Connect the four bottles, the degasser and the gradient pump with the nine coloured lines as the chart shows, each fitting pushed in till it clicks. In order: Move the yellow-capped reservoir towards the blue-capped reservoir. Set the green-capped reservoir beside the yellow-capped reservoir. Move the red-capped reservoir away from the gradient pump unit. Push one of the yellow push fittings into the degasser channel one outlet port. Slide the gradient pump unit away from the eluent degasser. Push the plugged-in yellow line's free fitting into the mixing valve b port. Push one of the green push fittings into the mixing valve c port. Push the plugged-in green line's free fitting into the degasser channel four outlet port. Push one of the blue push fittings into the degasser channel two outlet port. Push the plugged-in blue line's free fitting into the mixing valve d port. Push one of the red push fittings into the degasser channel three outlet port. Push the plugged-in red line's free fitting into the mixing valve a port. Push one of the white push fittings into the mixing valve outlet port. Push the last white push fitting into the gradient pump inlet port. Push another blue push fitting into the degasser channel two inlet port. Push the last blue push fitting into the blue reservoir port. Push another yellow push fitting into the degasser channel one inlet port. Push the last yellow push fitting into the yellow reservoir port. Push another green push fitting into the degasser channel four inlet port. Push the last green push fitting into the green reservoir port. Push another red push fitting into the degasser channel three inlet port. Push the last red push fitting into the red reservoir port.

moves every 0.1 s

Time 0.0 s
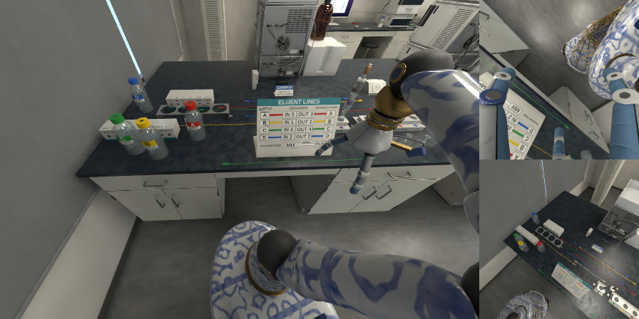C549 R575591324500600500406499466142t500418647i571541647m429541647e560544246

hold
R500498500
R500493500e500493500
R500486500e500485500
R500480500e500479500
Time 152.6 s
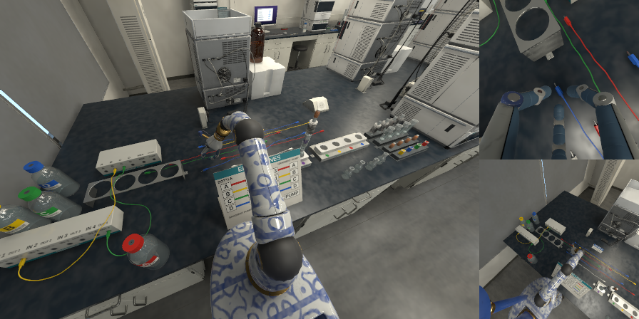C549 R449672407444582486553548570030t500477647i520511647m480511647e505581348

R515510503477522502500
R515512501479519500500
R514514500481516499500
R511517499487511500500
R507520498493506500500
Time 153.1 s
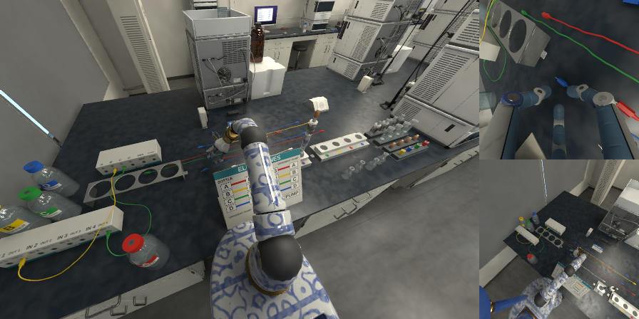C549 R456679407438575477569566529030t500477647i520511647m480511647e509591352

R503517497497503500500
R500511498
R499506499
hold
hold
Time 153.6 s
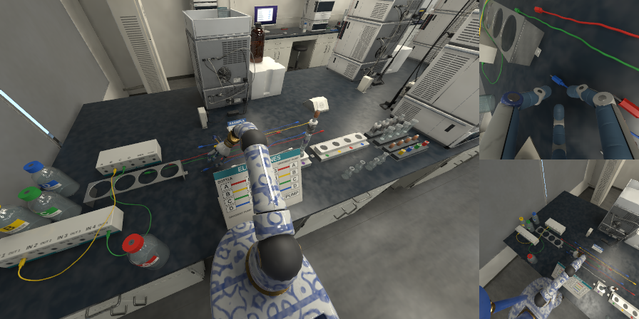C549 R456684406437574477569567526030t500477647i520511647m480511647e510595353

hold
hold
R492500497
R483502494
R476506491500499499500
R474511491
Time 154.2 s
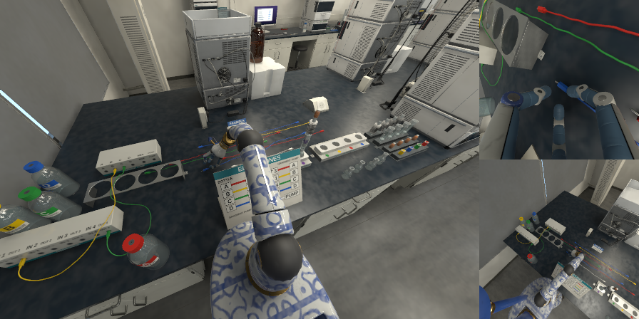C549 R449686403438575476570567526030t500477647i520511647m480511647e506595352

R481515493
R490517496
R496515499
R498512500
R500508500
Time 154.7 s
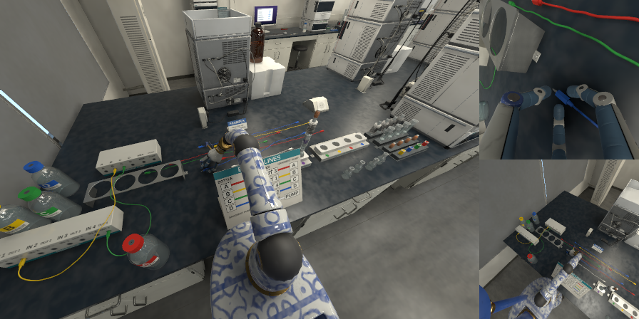C549 R444694402438575476570567526030t500477647i520511647m480511647e503600353

R501504500
R500502500
hold
Rt500503500i497499500m502500500
Rt500503499i496498499m504499499
R500502499t500512495i485492493m515493493
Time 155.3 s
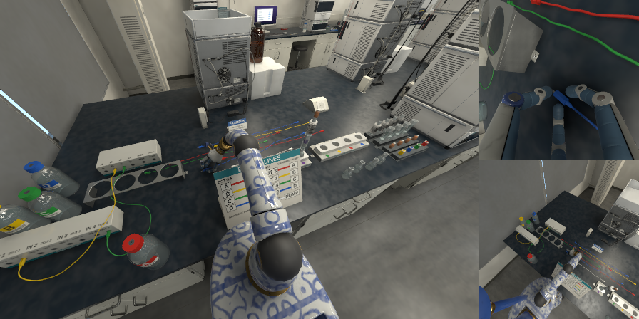C549 R444694402438575476570567526025t500479646i518509646m481509646e503601353

Rt500520490i476487485m525487485
R500500500t500519490i476487484m524487485
Rt500510495i484493490m516492490
Rt500486507i507509505m493508505
Rt500489506i502505503m498505503
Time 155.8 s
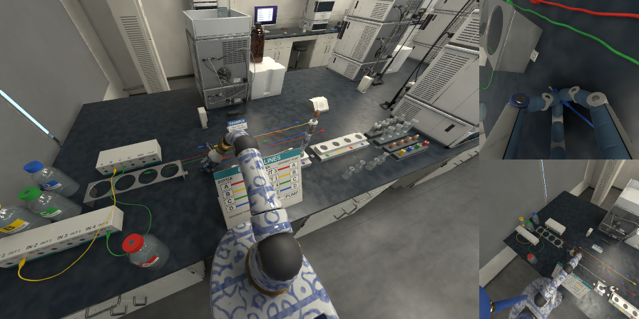C549 R444695402438575476570567526004t500493641i510502642m489503642e503601353

Rt500501500i489497495m511497495
Rt500519489i475487482m525487482
Rt500522487i473486479m527485479
Rt500512493i477491484m523490484
R500500500t500507496i480493486m520492486
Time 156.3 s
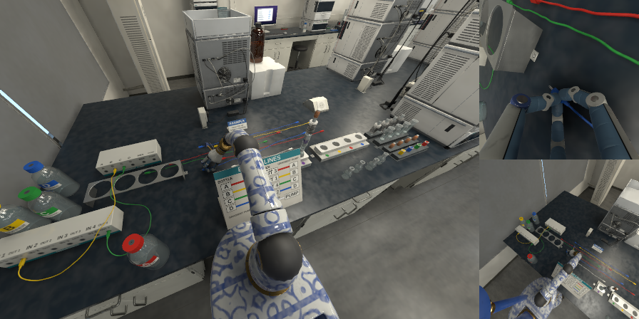C549 R444695402438575476570567526001t500495640i510502643m490502643e503601353

Rt500508495i477491483m523491483
Rt500514491i471487476m529487476
R500501500t500515490i470487475m530487475
Ri470487474m530486474
hold
hold
